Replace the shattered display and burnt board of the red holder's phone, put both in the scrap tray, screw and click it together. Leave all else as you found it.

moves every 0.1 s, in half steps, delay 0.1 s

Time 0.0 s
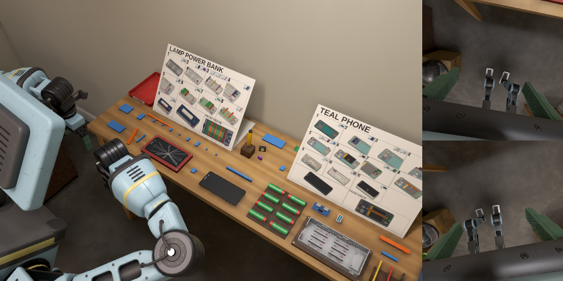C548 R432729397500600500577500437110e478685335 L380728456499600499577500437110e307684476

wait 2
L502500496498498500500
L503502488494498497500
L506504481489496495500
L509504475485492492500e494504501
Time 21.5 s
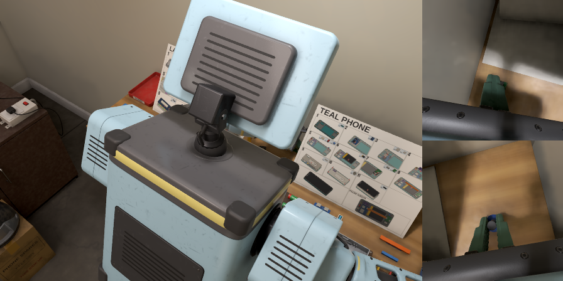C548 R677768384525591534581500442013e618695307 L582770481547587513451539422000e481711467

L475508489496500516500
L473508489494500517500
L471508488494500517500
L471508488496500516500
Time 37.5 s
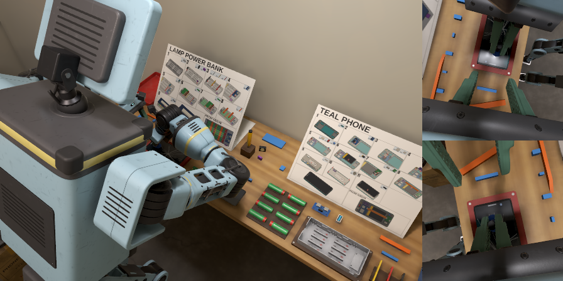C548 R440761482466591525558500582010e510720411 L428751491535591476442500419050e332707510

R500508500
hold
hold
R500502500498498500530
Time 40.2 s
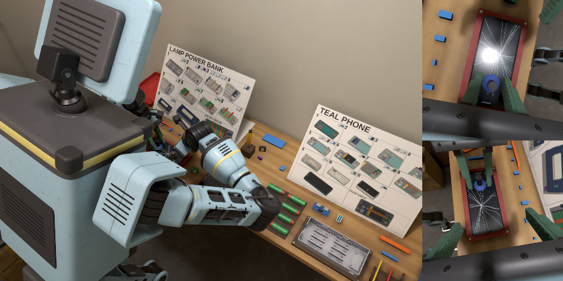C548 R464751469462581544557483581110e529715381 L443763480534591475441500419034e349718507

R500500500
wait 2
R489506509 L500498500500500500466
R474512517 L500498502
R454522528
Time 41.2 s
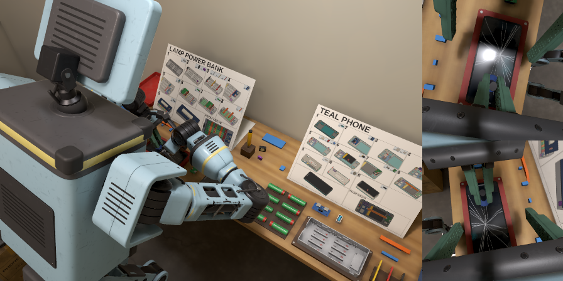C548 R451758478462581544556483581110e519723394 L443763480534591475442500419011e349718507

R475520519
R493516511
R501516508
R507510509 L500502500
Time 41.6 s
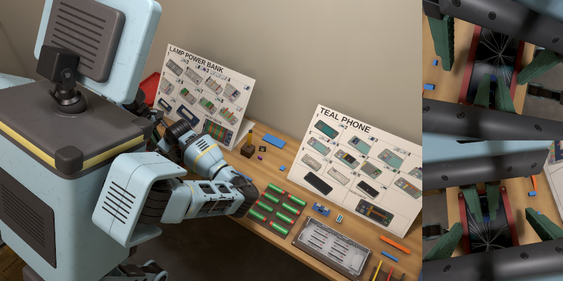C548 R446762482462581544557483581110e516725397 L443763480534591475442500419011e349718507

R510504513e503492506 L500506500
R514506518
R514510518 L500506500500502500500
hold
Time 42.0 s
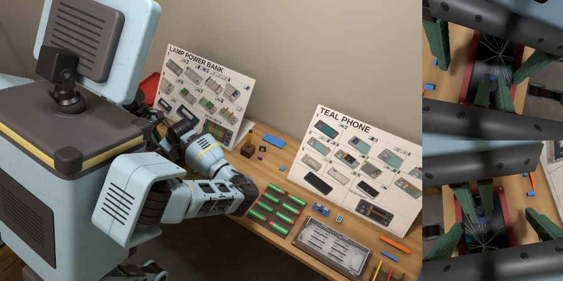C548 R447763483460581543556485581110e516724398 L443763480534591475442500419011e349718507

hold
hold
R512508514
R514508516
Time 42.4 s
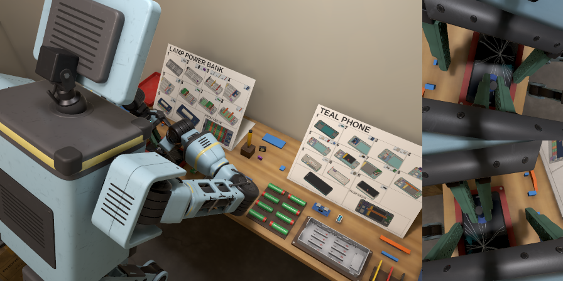C548 R447764483459581542556486582110e516723398 L443763480534591476441500419011e349718507

hold
hold
R514506516 L502502498
L502498498
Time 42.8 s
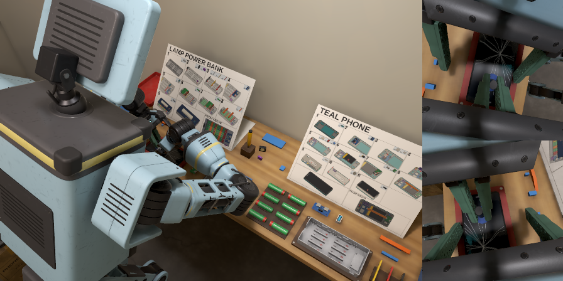C548 R447764483459581541556487582110e516723398 L443763480534591476441501419011e349718507

L502494498e503492504
L502492498
L502494498
hold
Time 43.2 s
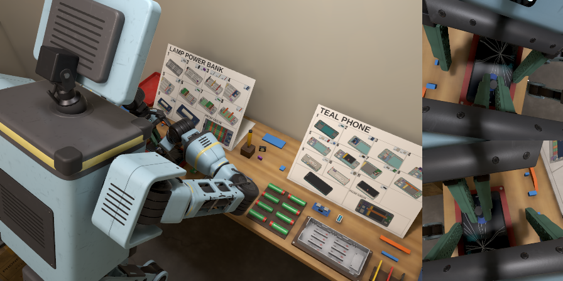C548 R447764483459581541556487582110e516723398 L443762480534591476441501419010e349717508

hold
hold
R505502505
R501494492 L500498500
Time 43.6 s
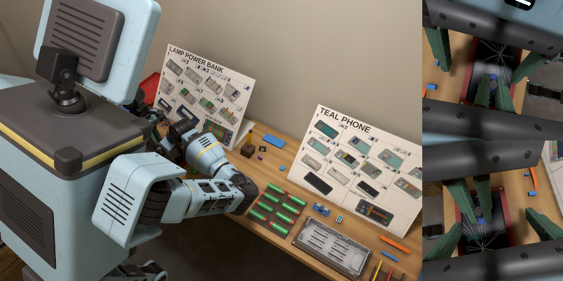C548 R447764483459581541556486582110e516724398 L443762480534591476441500419010e349716508

R507474479 L498486502
R516450468 L491472509
R533428460 L469470524
R552420456498502500500 L444474541
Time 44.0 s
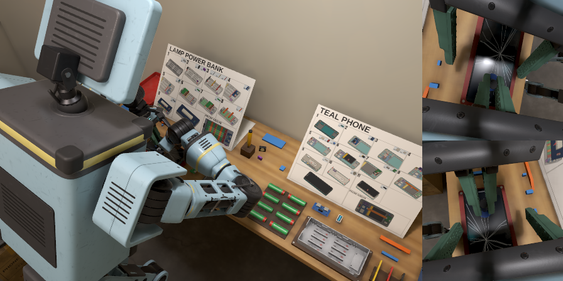C548 R449758479461581544557483581110e519722395 L442759481534591475441500419010e348715509

R575430461484510496500 L424476557
R595448468471520492500 L417476566500494500500
R610464476465526492500 L430482562501474506500
R617474483463530489460 L449490554500450512500
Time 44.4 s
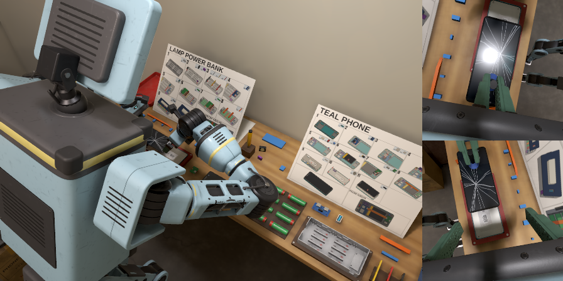C548 R464744471467586539562489577110e528712390 L428753492535591476442500418010e332707509

R621476485461532487460 L459496549502438512500
R623476483464532483460e521444507 L461498550503434510500
R621474483466532482460e519446506 L461498552503432506500
R621476485468532482470e513452510 L461498552503432504500
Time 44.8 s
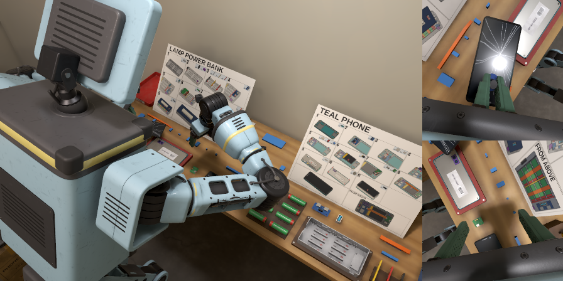C548 R493737467486597518580501560073e535698389 L417752505533594494487498401010e320701507

R619482497472530482500 L463498550504432501500
R617492513478524483500 L467498550504432499500
R605504531485514490500 L471500551505432495500
R589514546 L477500552505434491500e487492494
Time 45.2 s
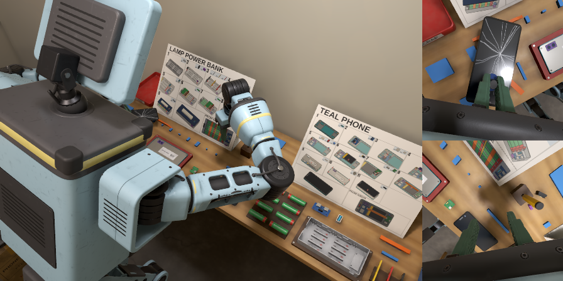C548 R518734468499600501590500543050e535691394 L409751516531594514537501407010e315699504

R565516543 L483500554505436489500
R544514532 L490500559505440489500
R522506519502500498500 L508502578505460493500
L526508598502480498500
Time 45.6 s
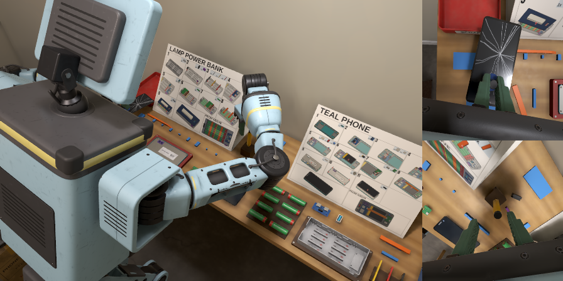C548 R530737475499600499591501542050e533691399 L406751528528591531574500433010e316700504

R502502502 L545510605500490500500
L558512600500494500500
L561512590502496500500e584520525
L558510582502496500500e580510522
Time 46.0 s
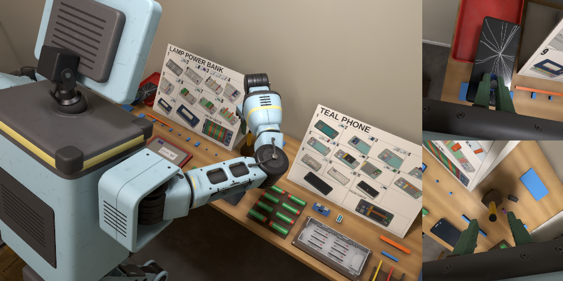C548 R531737476500600500591500542050e533691399 L416754550525591533579500439010e331706510

L544506564502496500500
L531506542
L516502520
hold
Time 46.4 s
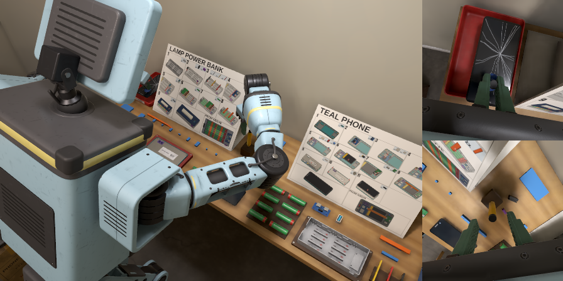C548 R531737476500600500591500542050e533691399 L425756562524591534581501441010e342707512

hold
L500500500
hold
hold
R500512502 L500516498502498498500
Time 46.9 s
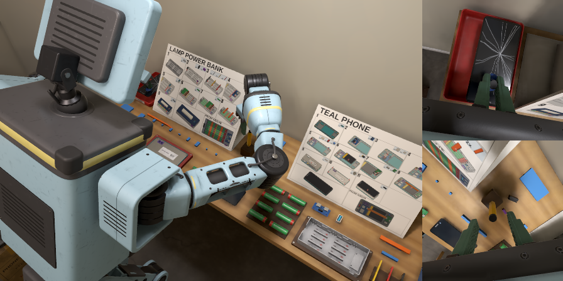C548 R531737476500600500591500542050e533691399 L425756563524591534580501441010e342707512

R499528504502500502500 L499534496
R499542504 L499544496502498498500
R500546502500500502500 L500540498
R498548502 L500536498
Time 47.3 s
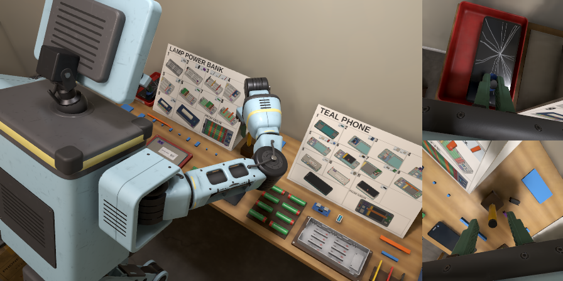C548 R531743477499600500591501542050e532694399 L425763562525590536581501442010e341710510

R500548500500500500476 L498526500502500500500
R500542500 L498514500
R500536500 L498508500
R500520502
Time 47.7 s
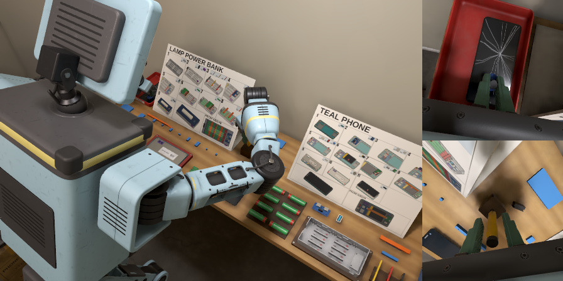C548 R531753477498600500591501542026e530698399 L425766562525589537581501442010e342712509

hold
hold
R500500500
hold
R500500500500500500474 L498506500504500497500
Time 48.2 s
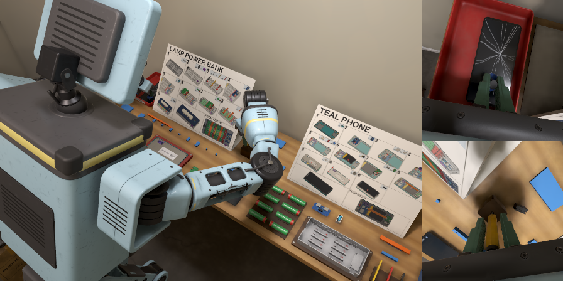C548 R531755477498600500591501542026e530699399 L425766562525589537581501442010e341712509

L498506500511500491500
L496504499518500486500
L496504498522500485500
L496504498522500485500
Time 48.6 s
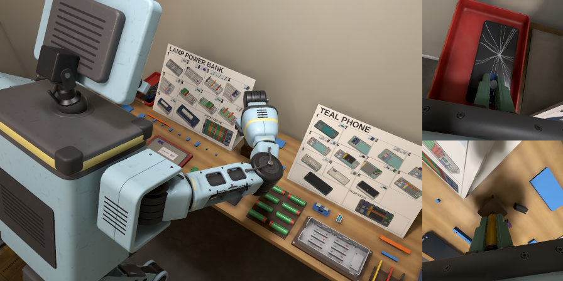C548 R530755477498600500591501542013e530699399 L425766562532583545582501442010e338713508

L496506498522500485500
L498502498518500488500
L498496498
L500492500498500502500
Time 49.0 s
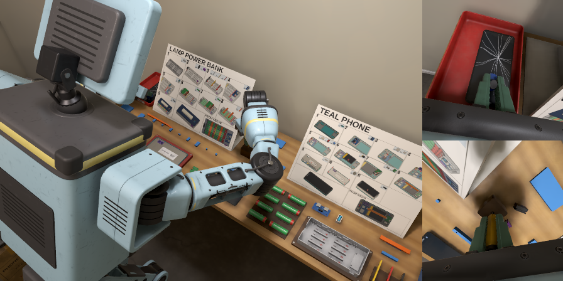C548 R530755477498600500591501542013e530699399 L424765561539573556582501442010e331715504

L502486502491500507500
L502480502482500514500e521474523
L502472502473500519500
L502470502471500519500
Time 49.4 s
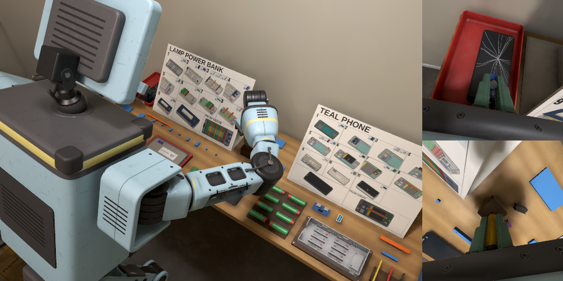C548 R531755477499600500591501542013e530699399 L424761562532582547582501442010e335711508

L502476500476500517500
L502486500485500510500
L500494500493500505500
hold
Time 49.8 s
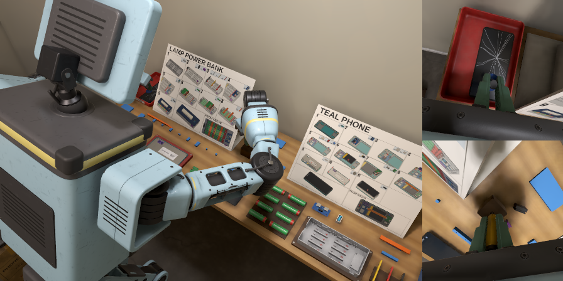C548 R531755477499600500591501542013e530699399 L425757562525590536581501442010e341708511

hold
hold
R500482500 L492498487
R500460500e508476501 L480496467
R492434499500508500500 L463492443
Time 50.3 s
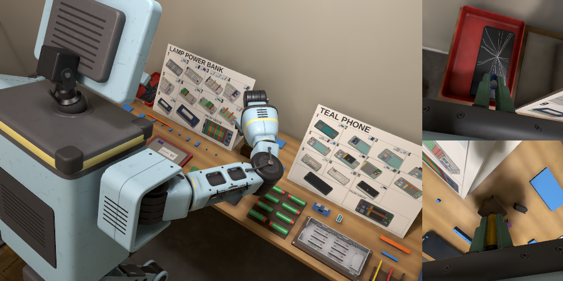C548 R531752477498600500591501542013e531697399 L424757560525590537581501442010e337708511

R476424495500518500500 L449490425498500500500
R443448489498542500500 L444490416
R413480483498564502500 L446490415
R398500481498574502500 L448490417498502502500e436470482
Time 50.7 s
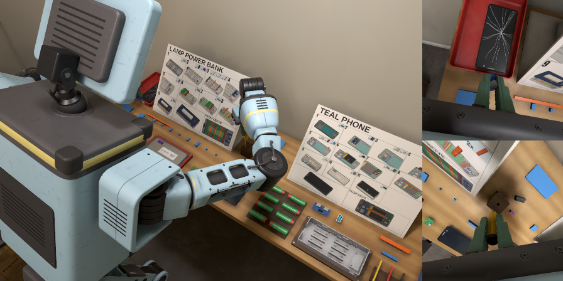C548 R522740475499600500598501520014e532695398 L413755544525590536581501442010e323705506

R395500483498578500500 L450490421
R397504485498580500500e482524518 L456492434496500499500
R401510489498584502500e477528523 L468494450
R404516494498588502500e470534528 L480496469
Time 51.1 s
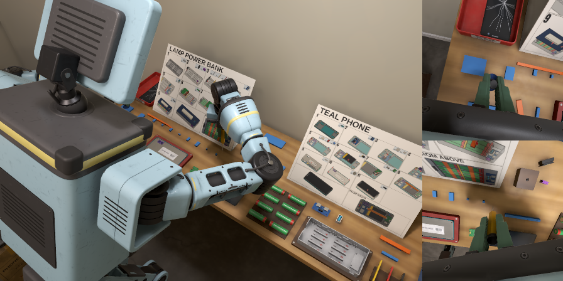C548 R500740471501600500593499463013e528701402 L403752528525590535581500442010e312699503

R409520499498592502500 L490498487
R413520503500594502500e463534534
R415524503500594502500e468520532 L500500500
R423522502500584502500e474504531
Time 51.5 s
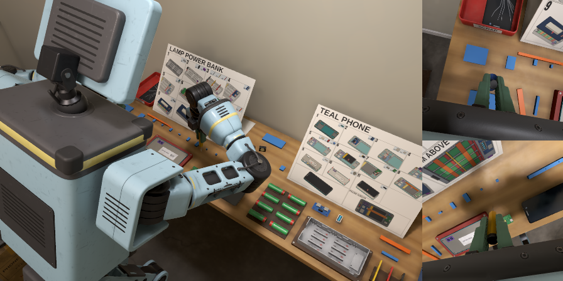C548 R483744471500600500556499417013e522707407 L401752525525591534581500442010e311698502

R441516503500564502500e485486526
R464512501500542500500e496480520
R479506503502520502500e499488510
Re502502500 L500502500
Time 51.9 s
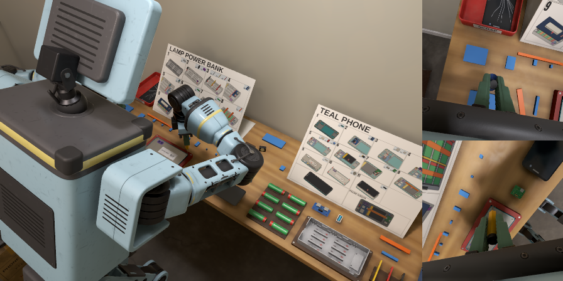C548 R471747471503600499509499400014e519704413 L401752525525590534581500441010e311698502

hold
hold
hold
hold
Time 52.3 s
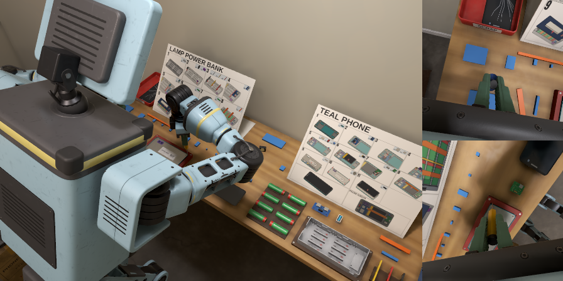C548 R470747471503600499508498400013e519704414 L401752525525591534581500441010e311698502

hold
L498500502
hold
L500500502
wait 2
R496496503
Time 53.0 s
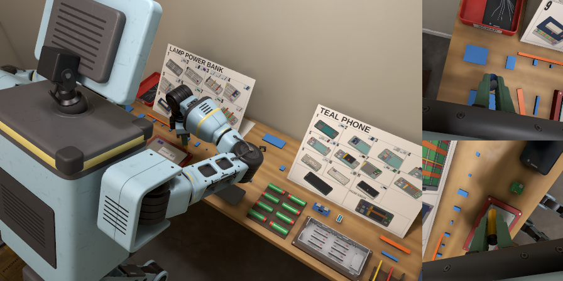C548 R470747471503600499508498400013e519704414 L401752525525591534581500441010e311698502

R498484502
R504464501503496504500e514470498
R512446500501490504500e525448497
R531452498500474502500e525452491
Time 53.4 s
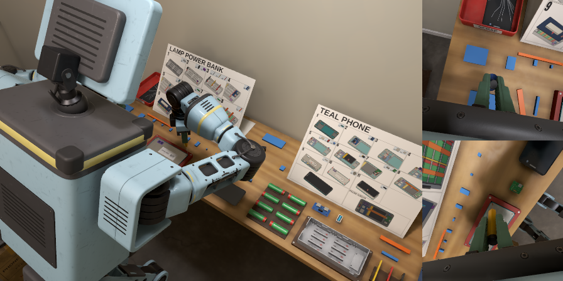C548 R471740471501600500511500401013e521698414 L401752526525590535581500442010e311698502

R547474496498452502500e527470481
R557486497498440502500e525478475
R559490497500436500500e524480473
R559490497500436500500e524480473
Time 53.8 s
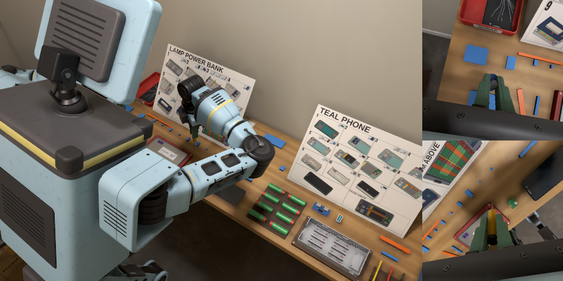C548 R481736471500600498544499410013e526694410 L401752525525590534581500441010e311698502

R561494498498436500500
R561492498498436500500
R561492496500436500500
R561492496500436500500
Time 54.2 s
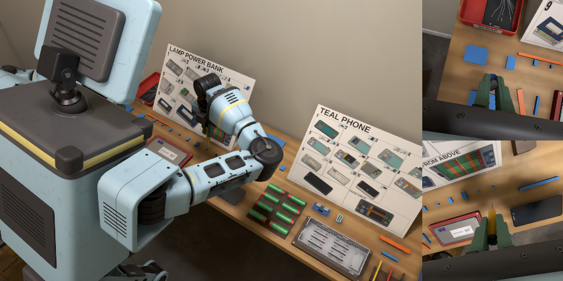C548 R495735470500600497584499446013e531689403 L401752525525590534581500441010e311698502

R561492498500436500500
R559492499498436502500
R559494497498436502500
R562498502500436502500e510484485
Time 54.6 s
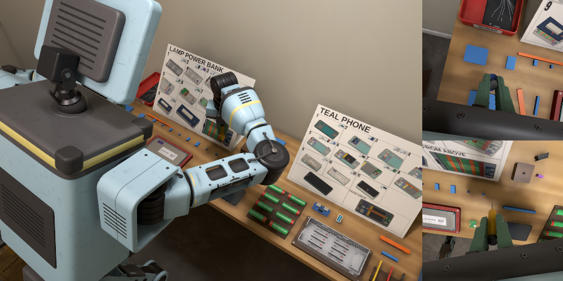C548 R506733469500600496599500485013e533687400 L401752525525590534581500441010e311698502

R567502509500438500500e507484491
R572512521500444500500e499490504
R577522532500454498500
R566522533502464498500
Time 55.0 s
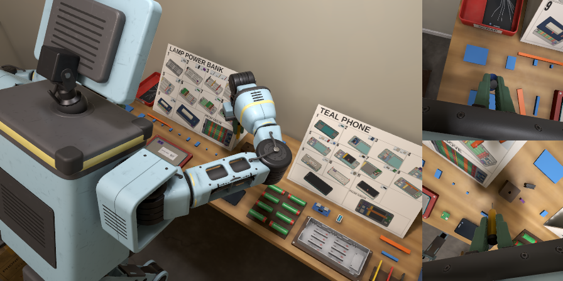C548 R521735472500600495596502527013e535684398 L401752525525590534581500442010e311698502

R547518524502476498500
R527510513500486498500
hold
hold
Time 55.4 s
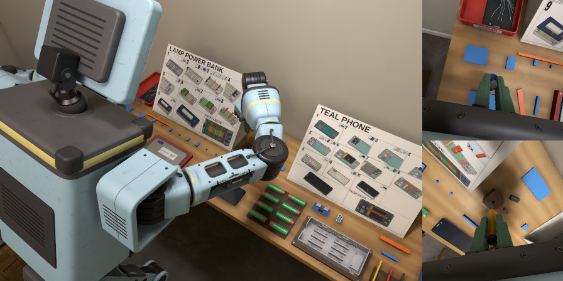C548 R530738477501600495591501542013e533685402 L401752525525591534581500441010e311698502

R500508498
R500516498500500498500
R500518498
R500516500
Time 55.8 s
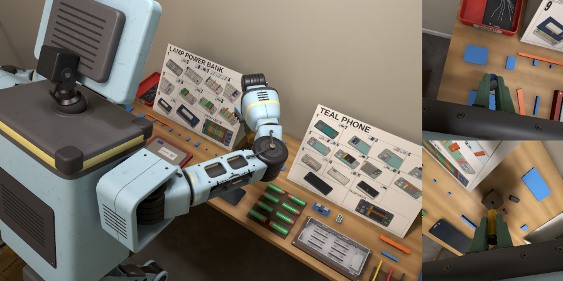C548 R530740477502600496591500542013e533685402 L401752525525591534581500441010e311698502

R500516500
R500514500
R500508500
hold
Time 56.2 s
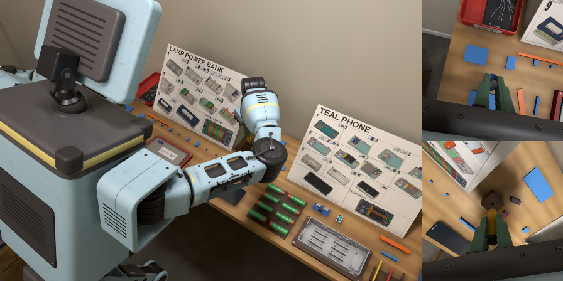C548 R530743477502600496591500542013e532687402 L401752525525590534581500441010e311698502

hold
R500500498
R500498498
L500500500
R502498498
